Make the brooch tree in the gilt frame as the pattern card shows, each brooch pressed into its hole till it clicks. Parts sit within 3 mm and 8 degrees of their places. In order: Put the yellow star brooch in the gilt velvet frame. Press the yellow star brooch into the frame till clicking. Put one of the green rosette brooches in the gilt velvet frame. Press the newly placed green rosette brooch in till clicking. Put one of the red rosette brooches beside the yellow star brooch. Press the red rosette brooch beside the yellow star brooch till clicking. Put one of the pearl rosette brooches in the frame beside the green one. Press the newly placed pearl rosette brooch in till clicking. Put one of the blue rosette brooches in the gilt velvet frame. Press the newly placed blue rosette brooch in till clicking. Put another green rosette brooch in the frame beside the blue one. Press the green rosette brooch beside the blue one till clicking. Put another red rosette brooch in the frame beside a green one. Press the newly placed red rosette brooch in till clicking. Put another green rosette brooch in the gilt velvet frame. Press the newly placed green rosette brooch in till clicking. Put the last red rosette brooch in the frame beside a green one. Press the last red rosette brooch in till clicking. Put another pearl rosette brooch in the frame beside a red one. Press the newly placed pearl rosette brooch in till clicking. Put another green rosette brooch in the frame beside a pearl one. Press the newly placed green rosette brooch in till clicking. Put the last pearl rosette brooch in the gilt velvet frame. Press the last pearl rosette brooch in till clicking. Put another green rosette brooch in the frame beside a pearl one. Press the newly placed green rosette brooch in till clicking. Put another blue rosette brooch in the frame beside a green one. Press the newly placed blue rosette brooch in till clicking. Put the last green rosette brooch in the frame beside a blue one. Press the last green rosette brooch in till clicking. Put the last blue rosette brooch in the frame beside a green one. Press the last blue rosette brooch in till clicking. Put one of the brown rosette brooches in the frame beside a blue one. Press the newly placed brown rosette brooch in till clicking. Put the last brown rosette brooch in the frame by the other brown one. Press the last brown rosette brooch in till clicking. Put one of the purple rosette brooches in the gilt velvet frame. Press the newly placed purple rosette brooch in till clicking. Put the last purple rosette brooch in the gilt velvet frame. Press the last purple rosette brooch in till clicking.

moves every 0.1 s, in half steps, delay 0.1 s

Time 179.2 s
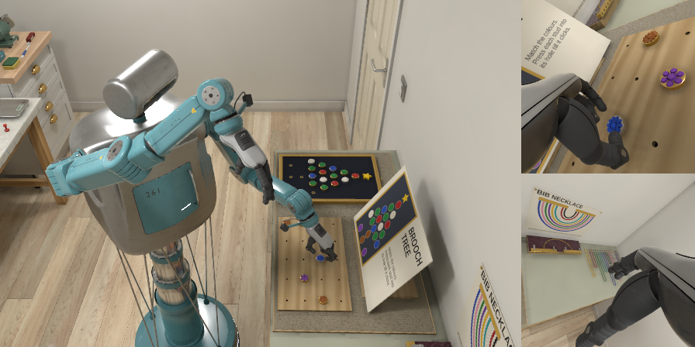C541 R489692466500600500561500420096t515488623i521606624m504606625e416687483 L542839531500600501420500560024t517480607i516427608m507456574e477797602

L499526502
L499532502499502502500i501505500
L500522500t500496499i500505500
L502510501i500505500
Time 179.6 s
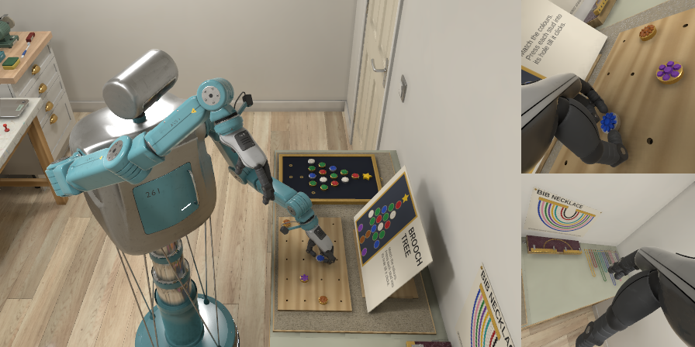C541 R489692466500600500561500420096t515488623i521606624m504606625e416687482 L542844532500600500420500561019t517477607i517431608m507456574e477797602

Li500505501
Lt500501500i500501500
Lt500499499i500502499m500500499
Lt501496499i501504498m500500497
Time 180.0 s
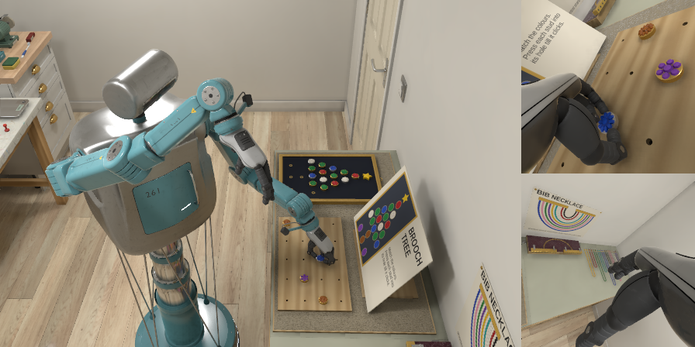C541 R489692466500600500561500420096t515488623i521606624m504606625e416687482 L542844531500600500421500561016t517476606i517434608m507456574e477797602

hold
Lt500495499i501506499m500500497
L497500501m500500497
L497492501i501507498m500500497
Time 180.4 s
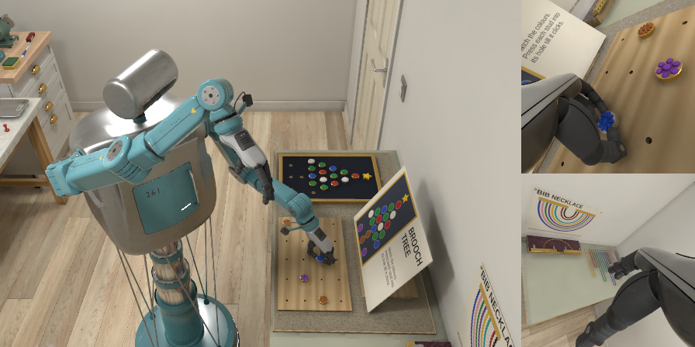C541 R489692466500600500561500420096t515488623i521606624m504606625e416687482 L542844531500600500421500561014t517474606i518434607m507456571e477797602

L499482502m500500497
L500472500m500500497
L500468500
L501468498m500500497
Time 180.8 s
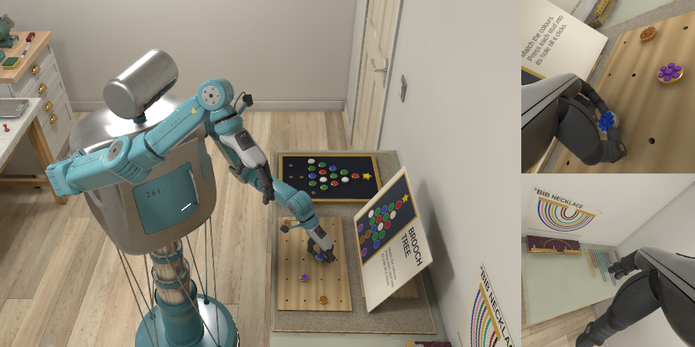C541 R489692466500600500561500420096t515488623i521606624m504606625e416687482 L542841532500600500421500561014t517474607i518434608m507456567e477796603

L501472515500496500500
L502478546500490500500
L502486575500484500500m500499498
L500494596500480500500
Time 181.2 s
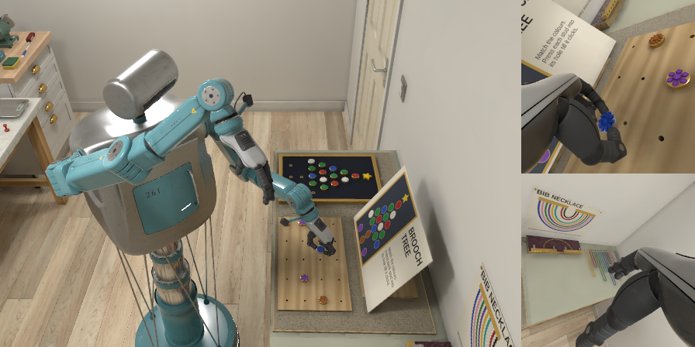C541 R489693465500600500561500420096t515488623i521606624m504606625e416687482 L542835536500600500419500558014t517474607i518434608m507456564e477796606

L502498608500478500500
L502500608500478500500
L502502608500478500500
L502502610502476501500
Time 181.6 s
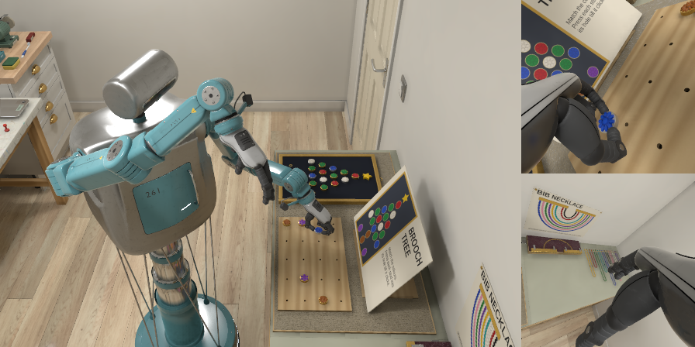C541 R489692466500600500561500420096t515488623i521606624m504606625e416687482 L542834558500600499411500545015t517474607i518434608m507455563e468793619

L502500610502476501500
L502500610500478500500
L502502610500478500500
L502502610502476501500
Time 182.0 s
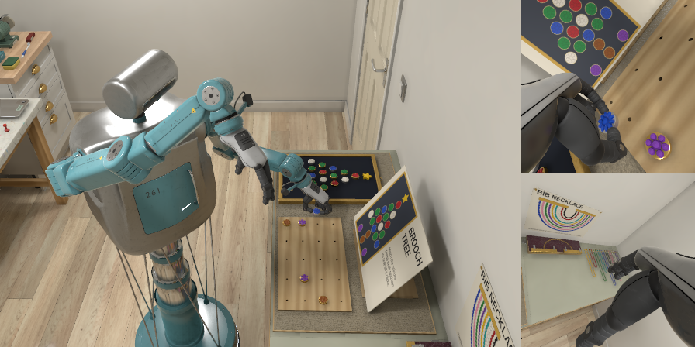C541 R489693466500600500561500420096t515488623i521606624m504606625e416687482 L542834582500600499404500529015t517474607i518434608m507455563e459789630

L502500608503476499500
L502502608501478498500
L501504594500480500500
L501506571502484501500
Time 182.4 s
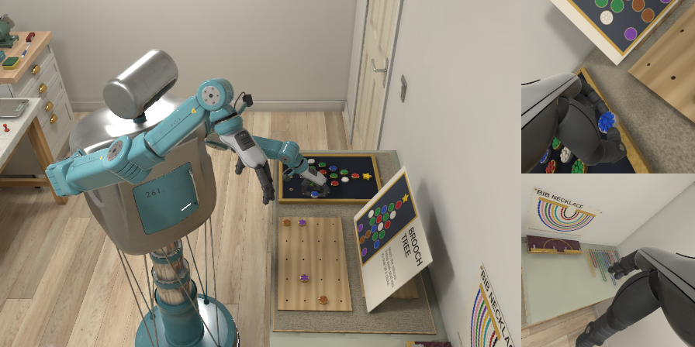C541 R489692466500600500561500420096t515488623i521606624m504606625e416687482 L543834608500600499400500510015t517474607i518434608m507455563e450783637

L501508543502490501500
L502504518
hold
L500500500
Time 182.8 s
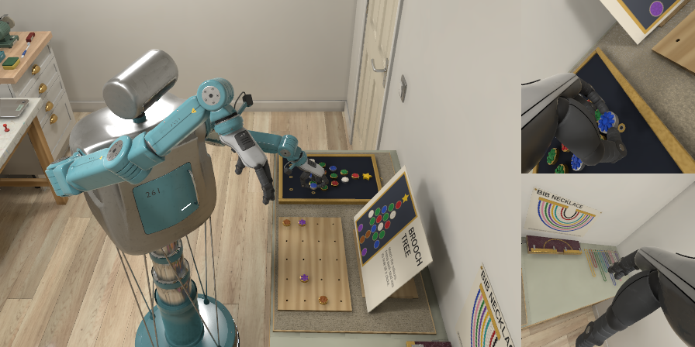C541 R489693466500600500561500420096t515488623i521606624m504606625e416687482 L543835616500600500400500504015t517474607i518434608m507455563e450782638

hold
L498506499
L499518497
L499524497
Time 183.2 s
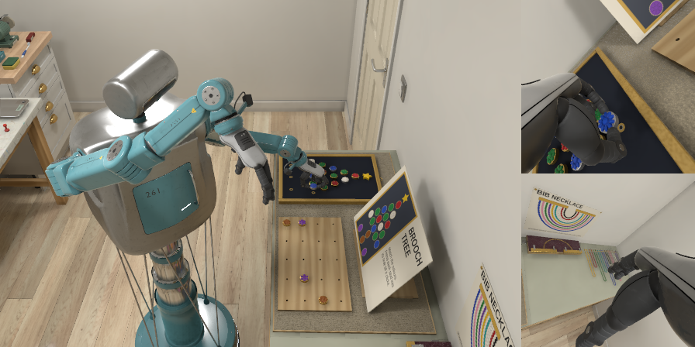C541 R489692466500600500561500420096t515488623i521606624m504606625e416687482 L543836616500600500400500504015t517474607i518434608m507455563e449782638

L499524497
L499520497
L500516500
L500510500
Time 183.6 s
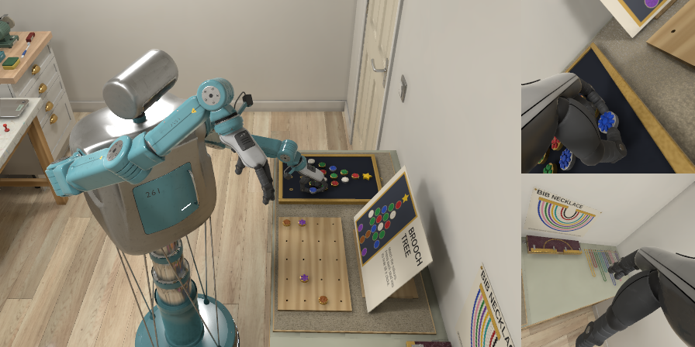C541 R489692466500600500561500420096t515488623i521606624m504606625e416687482 L543841615500600500400500504015t517474607i518434608m507455563e449784636

hold
hold
hold
Lt500498499i500504499
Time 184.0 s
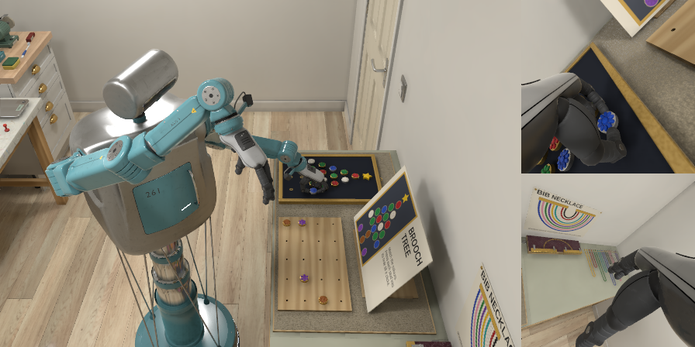C541 R489693466500600500561500420096t515488623i521606624m504606625e416687482 L543842615500600500400500504014t517474607i518434608m507455563e449784636

Lt500501500i500501500
Li500499500
Lt500502500i500498500
Lt500503500
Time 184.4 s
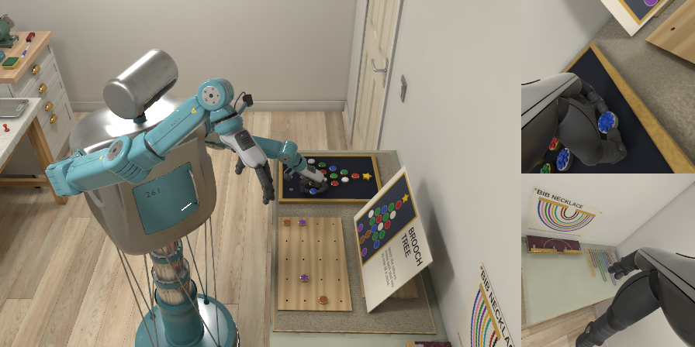C541 R489693466500600500561500420096t515488623i521606624m504606625e416687482 L543842615500600500400500504016t517475607i517433608m507455563e449784636

Lt500503500i500498500
Lt499504500i499494499m500501504
Lm500502507
Li500497499m500501509
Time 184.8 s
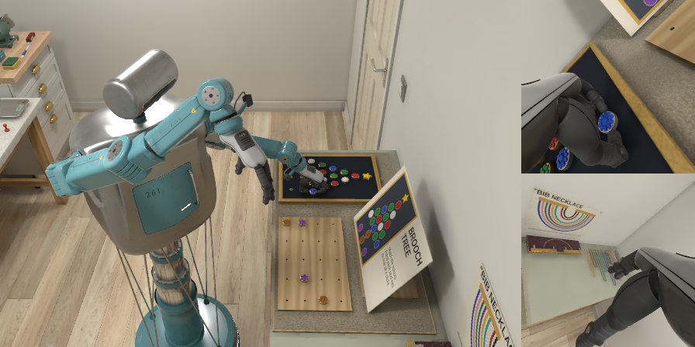C541 R489692466500600500561500420096t515488623i521606624m504606625e416687482 L543842615500600500400500504022t516479607i517428608m507456565e449784636

hold
L502496501i500501500m500499505
L502490501
L491486501
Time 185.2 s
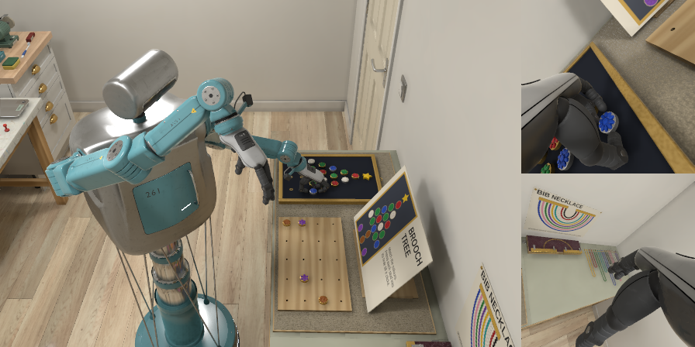C541 R489692466500600500561500420096t515488623i521606624m504606625e416687482 L543842615500600500400500504023t516480607i517427607m507456573e449784636

L475482504t501500500
L470486506
L474496505
L486508503
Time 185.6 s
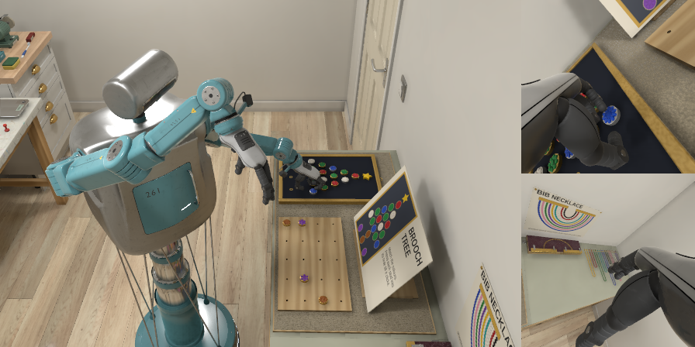C541 R489692466500600500561500420096t515488623i521606624m504606625e416687482 L538839616500600500400500504024t517480607i517427607m507456574e445782637

L495520502
L500526500
L496528500
L494528500i499497503
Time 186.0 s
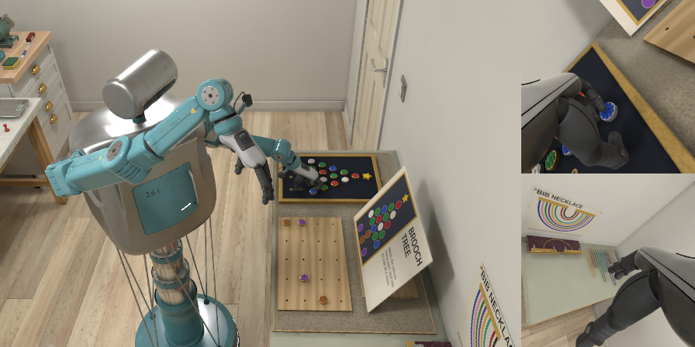C541 R489692466500600500561500420096t515488623i521606624m504606625e416687482 L538841616502600500400502504023t517480607i517429604m507456574e444782637

Li499497505
hold
Li499496507
L494524500500500506500
Li499495507
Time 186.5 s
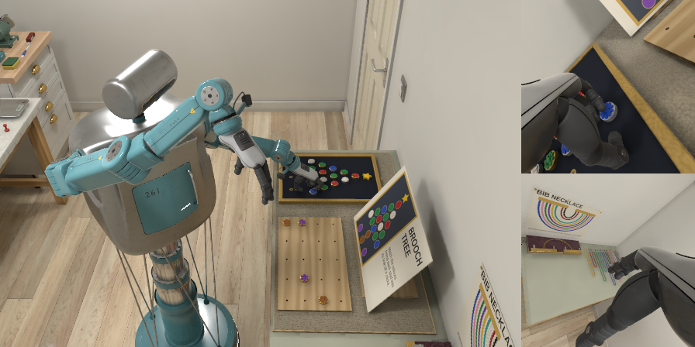C541 R489692465500600500561500420096t515488623i521606624m504606625e416687482 L538841616503600499400503504022t517480607i517429604m507456574e443783636

Li498494508
L494514500i498493508
L494496500i498492508
L496482488502502507500
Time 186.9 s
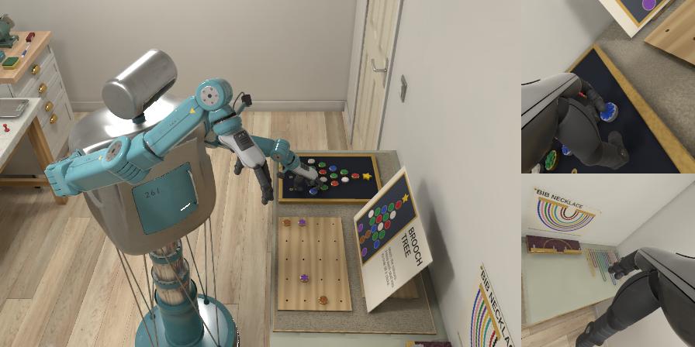C541 R489692465500600500561500420096t515488623i521606624m504606625e416687482 L537840616502600499400502504023t517480607i517428608m507456574e443782636

L501474464500506504500i499493504
L502474432501510503500i500500499
L502482409502514501500i501504496
L503492394500516500500i501505495
